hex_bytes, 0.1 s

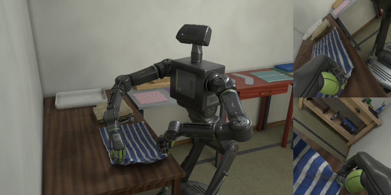R -143 807 1190, -1 100 2, 33 2 -94, 0, tips 17 42 123, 22 57 126, 5 57 125, -13 51 122, -27 53 109. L 101 807 1248, -1 100 3, 34 3 -94, 0, tips 17 -45 121, 20 -58 126, 4 -53 124, -13 -51 122, -27 -53 109. Base. Camera 899, 0 37 93, 100 1 0

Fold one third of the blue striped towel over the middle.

7FE7917887D17FF801FFF80080080080080080080080080080080080080080080080878978E7CE8047FFFFF800800800800800800800800800800800800800800800800800800
